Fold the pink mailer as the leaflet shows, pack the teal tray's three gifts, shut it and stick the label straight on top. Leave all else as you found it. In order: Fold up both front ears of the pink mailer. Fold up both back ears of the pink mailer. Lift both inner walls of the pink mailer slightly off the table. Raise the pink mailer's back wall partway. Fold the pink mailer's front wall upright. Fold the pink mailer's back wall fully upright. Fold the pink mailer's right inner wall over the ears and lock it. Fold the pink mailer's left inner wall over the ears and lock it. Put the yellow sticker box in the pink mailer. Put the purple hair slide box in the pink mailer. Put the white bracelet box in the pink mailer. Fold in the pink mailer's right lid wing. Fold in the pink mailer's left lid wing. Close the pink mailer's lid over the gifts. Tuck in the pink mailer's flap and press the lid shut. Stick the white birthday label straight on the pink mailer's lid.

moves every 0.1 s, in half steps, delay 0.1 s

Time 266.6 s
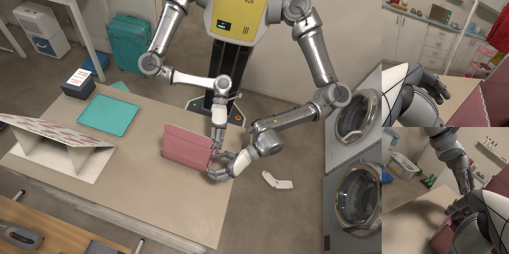C557 R543706375497597475490474404103t509490633i525612635m506614634r489613632e464669444 L530692338423557529535500594049t513482635i525417635m506417635r489416632e650659397

L464480515t501494500i500505500m500505500r500506500
Rm501495503 L470484514t501492499i500506500m500506500r500507499
L476492511t500499499i500508500m500508500r500506499
L483496508i500509500r500507500
L488500504t500502500i500511500m500507500r500508500
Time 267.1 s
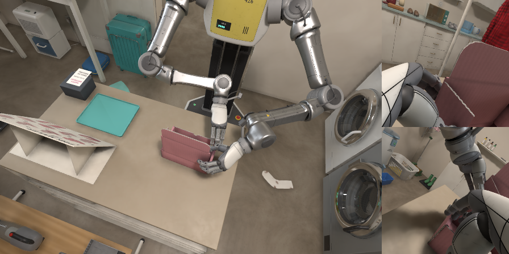C557 R543706375497597474490474404103t509490633i525612635m506614635r489613632e464669444 L523688341423557529535500594038t514479634i525425635m506425635r489424631e646662397

L489502502i500505500r500505500
Rm501495502 L492502502i500505500m500505500r500505500
L493500503i500499500m500505500r500505500
Rm501494502 Lm500505500
L497500501m500505500r500500499
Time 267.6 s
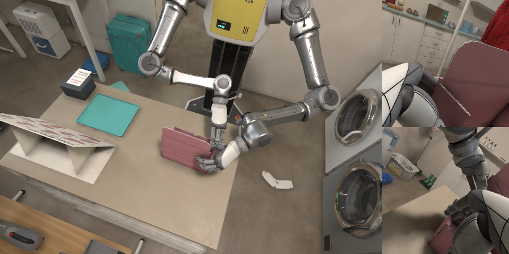C557 R542706375497597474490474404103t509490633i525612635m506614635r489613632e464669444 L521688342423557529535500594033t513481634i525432636m506433635r489433632e645663397

Lt501484498i499509498m500502499r500502499
Lt503469493i498517495m500505497r500503499
Lt504460487i498521492m500509495r500504499
Lt502472490m499510495r500506498
Lt499483494i498517494m499512496r500503499
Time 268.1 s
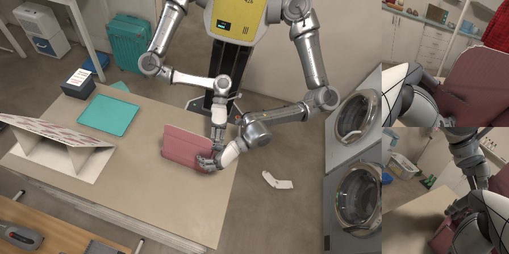C557 R542706375497597474490474404103t509490633i525612635m507613635r489613632e464669444 L521689342423557529535500594004t517459630i524441633m507438633r489436630e644663397

Lt498490497i497514495m499510497r500501500
Lt498488496i497514495m500510497
Rm501494503 Lt498483493i497514493m500510496r500501500
Re497490493 Lt499477490i497517492m500511495r500502499
Re490468479 Lt499478490i497516492
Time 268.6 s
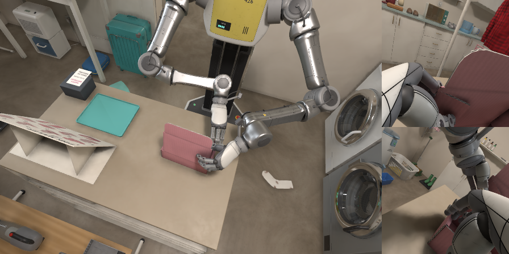C557 R542706375497597474490474404103t509490633i525612635m507614635r489613632e463668444 L521689342423557529535500594004t517462632i525443634m506441634r489438630e644663397

Rm500493503e487446465 Lt499474489i495519492m499514494r500502499
Re487434461 Lt499473489m499514494
R498518499513498499500e491430461 Lt499473489i495520492
Re496450473 Lt499472488i497520490m500514493r500501500
R497520501m501493502 Lt498472488
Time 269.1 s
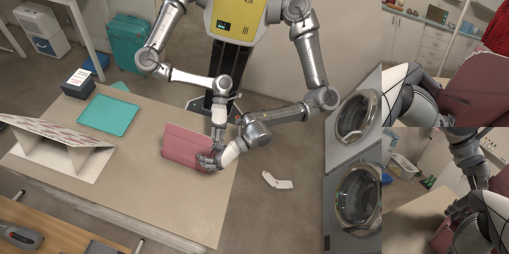C557 R542706375497596474490474404103t509490633i525612635m506613636r489613632e461654435 L521688342423557529535500594003t516463632i524445635m506443635r489439629e644663397

R497520501 Lt498471487i496518490m499513493r500501500
Lt498471488m497512494
Lt498471488r500502500
Lt497475490i496516492m498511494
L500500500t498488496i498507497m502505497r500501500
